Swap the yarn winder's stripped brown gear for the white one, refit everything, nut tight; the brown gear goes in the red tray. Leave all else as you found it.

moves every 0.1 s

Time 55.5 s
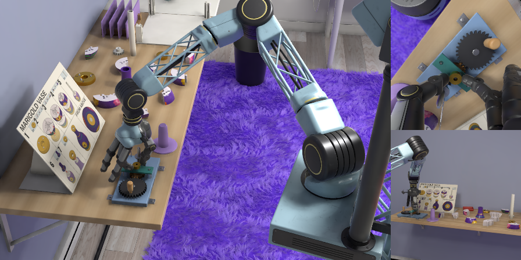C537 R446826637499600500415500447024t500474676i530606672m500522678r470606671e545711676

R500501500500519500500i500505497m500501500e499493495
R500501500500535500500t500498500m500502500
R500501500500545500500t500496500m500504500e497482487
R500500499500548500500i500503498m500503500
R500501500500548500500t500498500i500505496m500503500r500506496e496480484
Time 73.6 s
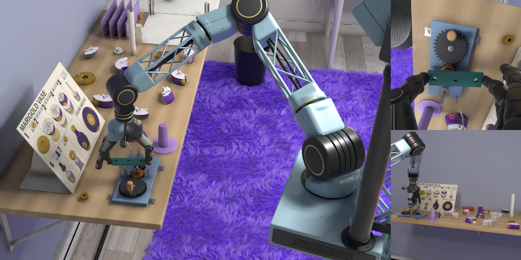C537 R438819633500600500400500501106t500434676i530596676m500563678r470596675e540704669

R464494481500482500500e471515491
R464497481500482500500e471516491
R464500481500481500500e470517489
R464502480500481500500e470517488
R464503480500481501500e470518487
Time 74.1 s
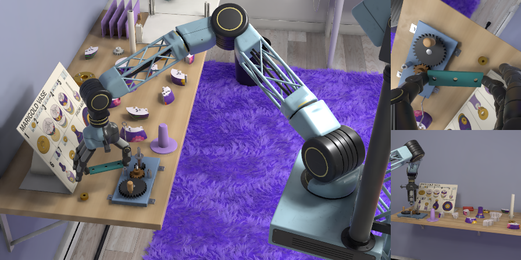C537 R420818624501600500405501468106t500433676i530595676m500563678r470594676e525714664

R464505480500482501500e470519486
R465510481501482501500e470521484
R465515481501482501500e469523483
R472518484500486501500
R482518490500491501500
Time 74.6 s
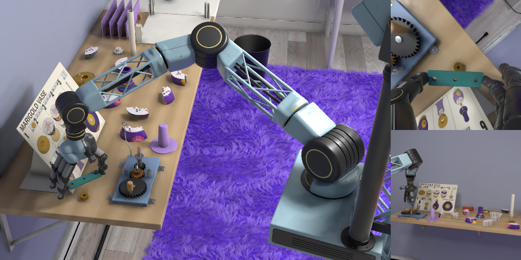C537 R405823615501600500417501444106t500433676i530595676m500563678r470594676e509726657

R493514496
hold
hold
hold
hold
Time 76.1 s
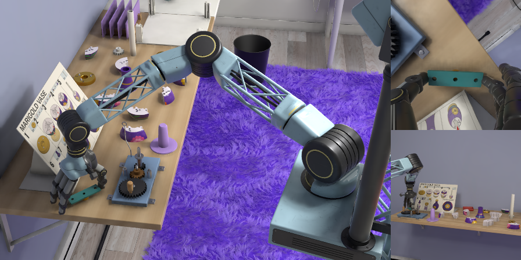C537 R403839615499600502419500441108t500433676i530595676m500564678r470594676e505734656

hold
Rt500499500
Rm500500501
R500501500t500496501i500502499m500503500r500502499
Rt500495501m500504500
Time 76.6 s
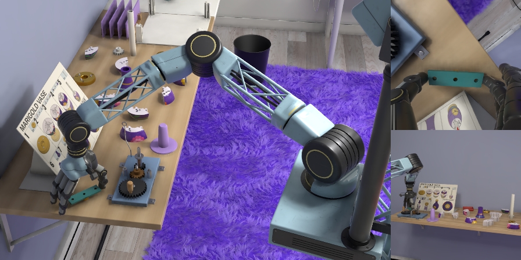C537 R403839614498600502419500441114t500429676i530595676m500566678r470595676e505734656

Ri500507497r500507497
Rt500496500i500516491m500506500r500517491
Rt500496500i500517490r500520488
Ri500516489r500518488
Rt500499500i500513490r500512491
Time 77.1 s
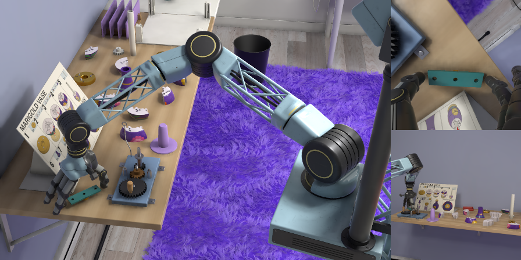C537 R403839614499600502419500441126t500423676i530616664m500573678r470618662e505734656

Ri500510492r500508494
Rt500502499i500507495r500505496
hold
R500499500t500501499i500501499
R500497500
R500492500r500501499
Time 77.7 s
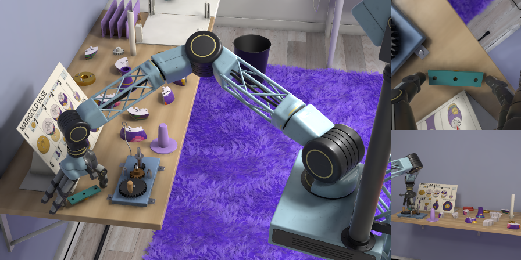C537 R403839614499600502419500441125t500425676i530624658m500573678r470624658e505733656

R500486500
R503481502t500503500m500498499e508488503
R509479505500501500500t500507500m500494499e513486507
R516480509499502500500t500510500m500491500
R522481512499503500500t500510500m500490500
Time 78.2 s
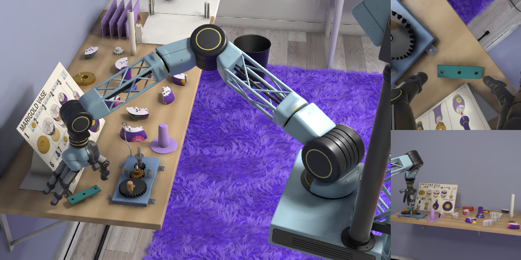C537 R406830616498600501419499442113t500431676i530624657m500567678r470623659e510728659

R526483514500503499500t500508500m500489500
R528486515500503499500t500506500m500489500
R528488516499503499500t500506500m500489500e527483515
R529490516499503499500t500507500m500489500e528485516
R530492517499504499500t500508500m500489500e528485514
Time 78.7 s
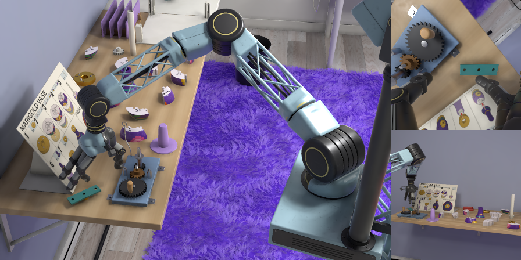C537 R420822624498600501416499446087t500440676i530624657m500550678r470623659e523718666

R530493516500504499500t500509500m500489500e528484512
R530493516500504499500t500508500m500489500e528485511
R530494516500503499500t500509500m500488500e528486511
R530497517499503499500t500510500m500488500
R530498516499503499500t500511500m500495500
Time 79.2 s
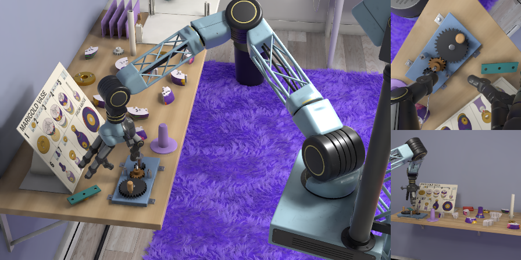C537 R435818632499600501413499451057t500453676i530624657m500533678r470623659e538711672

R528500515499503499500t500512500m500496500
R524501513500503499500t500512500m500497500
R517504510t500504500m500499500e516495505
R510506505500501499500t500503499i500498502m500492498r500501499e509500504
R505505502t500501500i500501500m500499500r500502498
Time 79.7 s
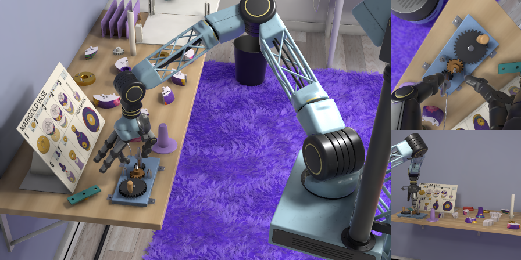C537 R446819638500600500411500455039t500465676i530624657m500527677r470623659e547708675

Rt500505500r500502498
R500501500
Rt500501500m500501500
Rt500504499i500499500m500491498r500501499
R500502500t500501500i500501498m500500501r500503498
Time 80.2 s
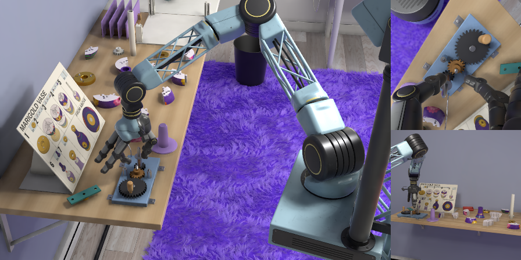C537 R446820638500600500411500455033t500469675i530622659m500525677r470622660e547708675

R500506500t500504499i500502498m500496499r500502498
R500512499500501500500t500501501i500505496m500504501r500503498
R500518499
R500522500i500504496e495510504
R500523500
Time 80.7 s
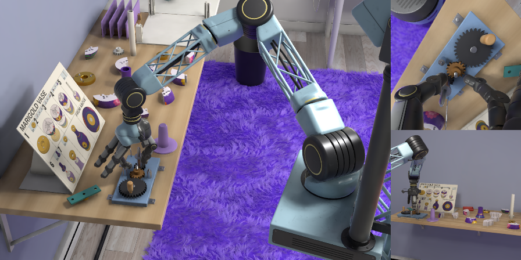C537 R446826638500600500410501456032t500471676i530624658m500526678r470625657e545711676

R500520500t500502500m500499500
R500515500t500506500m500495500
R500511500t500509500m500491500
Rt500506500m500494500
Rt500506500m500495500
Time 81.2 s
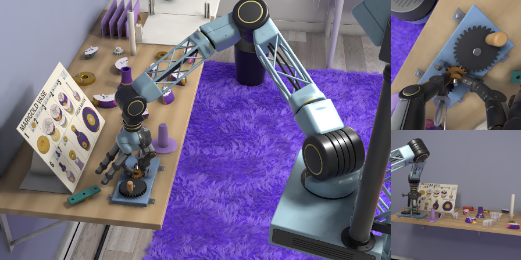C537 R446833638500600500410500456021t500477676i530625657m500520678r470624658e543715677

Rt500504499i500499501m500496499
Rt500509496i500495505m500488495r500497502
Rt500514494i500493506m500480492r500493506
Rt500515493i500493506m500479491r500491507
Ri500492506r500493505
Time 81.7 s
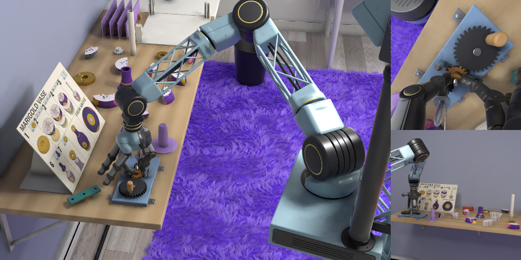C537 R446833638500600500410500456017t500479675i530618662m500519677r470615665e543715677

Rt500514495i500492506r500495504
Ri500492506m500479492r500498501
R500497500i500492505
R500490500i500492505r500499500
R500481500r500495503e508490499
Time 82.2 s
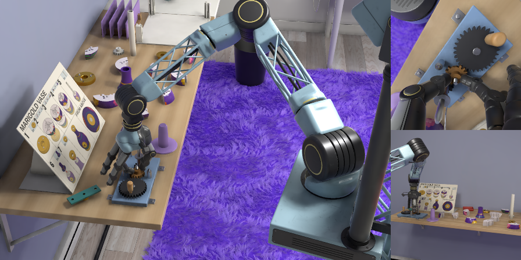C537 R446831638500600500410500456016t500479675i530606671m500519677r470608670e544713676

R500474500i500494503r500494504
R500470500
R500469500i500496502
R500466500500502500500i500496502r500500499e512483494
R500461500500507500500e513480492
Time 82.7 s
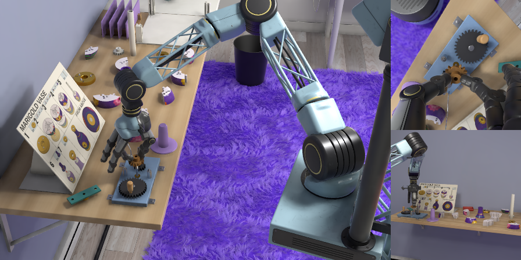C537 R446816638500600500410500457016t500479676i530599675m500519677r470602674e548706674

R500458500500512500500i500497501r500499500e513476489
R500461500500516501500i500498501r500495502e512474487
R500468501500518501500i500498501r500494503
R500473501500519501500
R500477499500519501500r500496501
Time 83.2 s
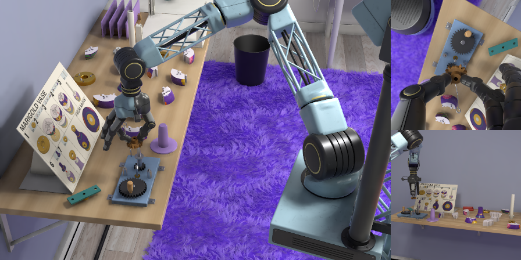C537 R446797638498600501402498482016t500479676i530595676m500519677r470597676e554694668

R500481499499519501500e507483488
R500487500499517501500e506487491
R500495501500514501500e504491494
R500500501500509500500e502494495
R500502500
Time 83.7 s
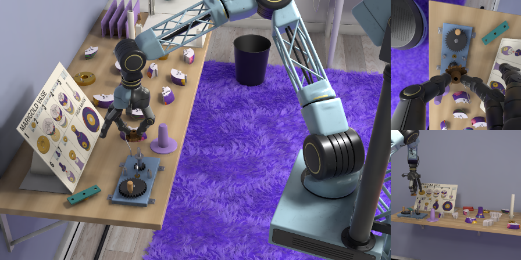C537 R446791638497600501400497509016t500479676i530595676m500519677r470594676e556688664

hold
hold
hold
B504500496
B512500488
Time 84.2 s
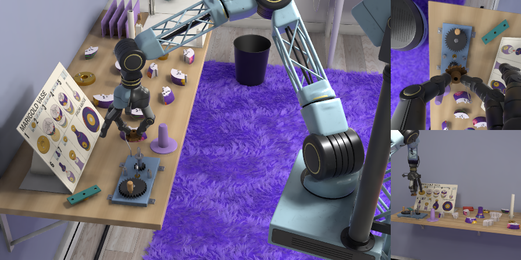C537 R446791639497600501401497510016t500479676i530595676m500519677r470594676e556688664

B522500477
R499502502 B531499468
B539499459
B547498452
R500502501 B554497444
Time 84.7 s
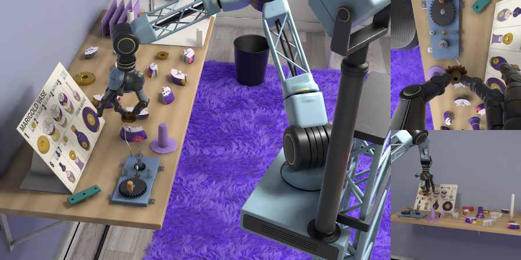C537 R439791668497600501403497523016t500479676i530595676m500519677r470594676e552688676

B561497437
R501501502 B566496433
B570495429
R501501501500501500500 B573495425
R501501501 B576495425
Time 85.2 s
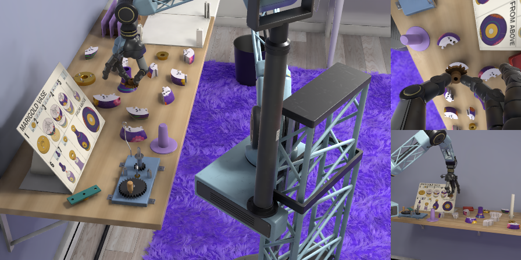C537 R439791724497600502412497547016t500479676i530595676m500519677r470594676e550688703

B576495423
B576494422
B574495424
B571495428
B567495433
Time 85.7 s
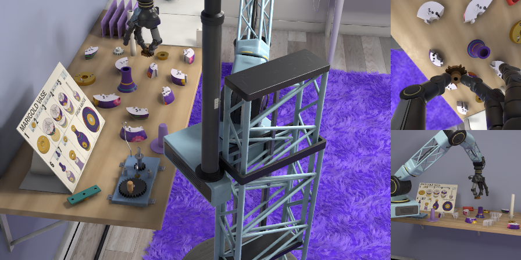C537 R452791782498600502427497569016t500479676i530595676m500519677r470594676e554688733

B562496437
B556497445
R499501499 B549497451
B541498457
B533498467
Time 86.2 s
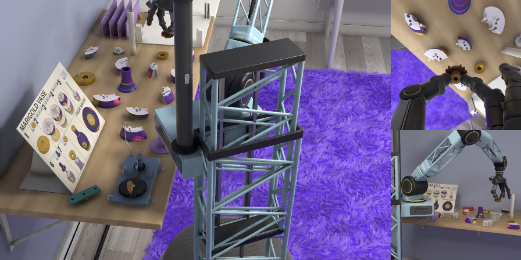C537 R471791819498600502441497581016t500479676i530595676m500519677r470594676e562688753

R499500498 B524499477
B514499486
R498501498501499500500
hold
hold
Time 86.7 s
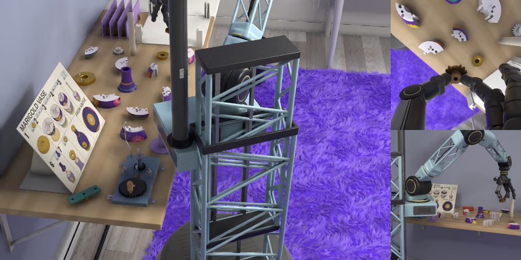C537 R473791825498600503443496582016t500479676i530595676m500519677r470594676e564688758

hold
hold
hold
hold
R493500496500503500500 B500500500
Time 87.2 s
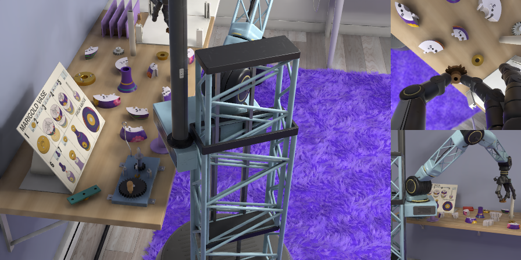C537 R474791825498600503443496582016t500479676i530595676m500519677r470594676e564688758

R485499491500507500500
R471501483501512501500
R461505477501517501500e473486497
R456508472501520501500e468487499
R455510473501520502500e466488499
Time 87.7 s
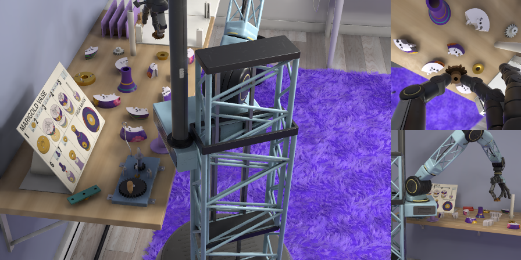C537 R457793815498600505467495594016t500479676i530595676m500519677r470594676e553683757

R455511472501520502500e464489498
R455512473501520502500e463490498
R454513473500520502500e462492498
R455513473500520503500e462492497
R455513472501520503500e462494496
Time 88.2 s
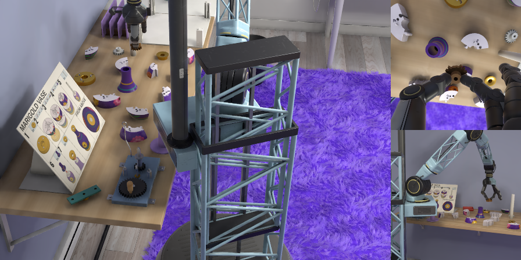C537 R434799802497600506502494600016t500479676i530595676m500519677r470594676e534679757

R455513472501520502500e461495496
R455514473501520502500e459497496
R454514474501520503500e459497496
R455514473501520503500e459499495
R455514472501520503500e459500494
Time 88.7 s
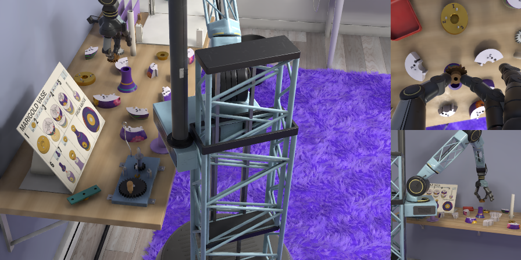C537 R411806788496600509537494593016t500479676i530595676m500519677r470594676e512678756

R455515472500520503500
R455515473500519503500
R455516473501519503500e458505491
R455516473501520503500e458506490
R455516473501520503500e458508489
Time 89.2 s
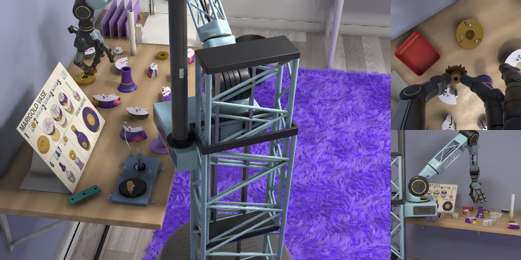C537 R388813774495599510567496574016t500479676i530595676m500519677r470594676e490682753

R455516473500520504500e458508488
R455518473500520504500e458510487
R458519474501519503500e460511486
R468517480501514502500e468510488
R480513487501509502500
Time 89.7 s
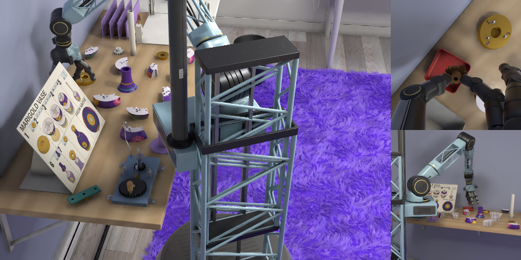C537 R368822762494599512586499550016t500479676i530595676m500519677r470594676e468688748

R491507495
R497503499500501501500
hold
R501500500
hold
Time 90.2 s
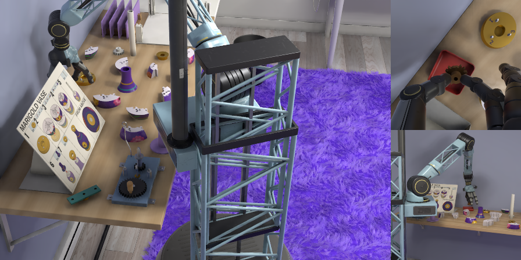C537 R367822761494599512587500549016t500479676i530595676m500519677r470594676e466689747

hold
R500506497498501500500
R501511495497501499500
R501518495497501498500
R501523496497501498500
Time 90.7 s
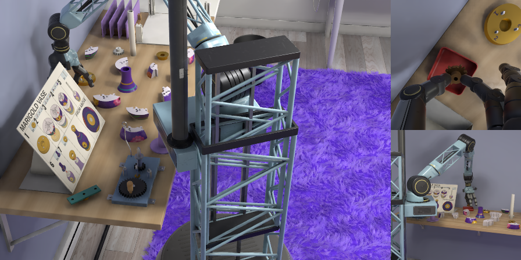C537 R367827760495599509588500547016t500479676i530595676m500519677r470594676e465691748

R500524497e494512507
R501521499e495509506
R501515500e497505503
R501511500t500510497m500484494e498502501
R500507500t500503499m500494498e500501500
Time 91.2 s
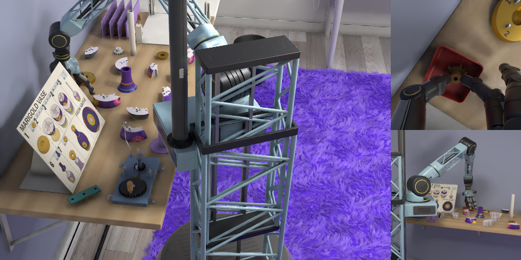C537 R367836759496600508588500547017t500478676i530595676m500519677r470594676e461696751

R500504500t500499500m500501500
hold
hold
Rt500499500m500501500
Rt500497500i500504498m500503500r500504498
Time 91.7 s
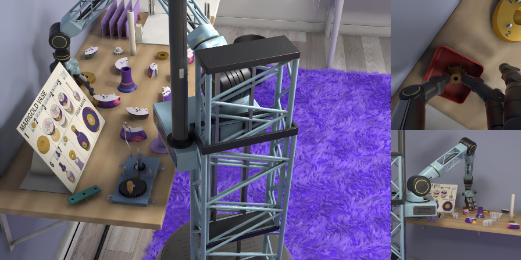C537 R367836759496600508588500547022t500476676i530595676m500521678r470594676e461697751

Rt500493500i500512493m500507500r500512494
Ri500517490m500506500r500516492
Rt500496500i500516490r500520488
Ri500515490
R500496500i500512491r500512492
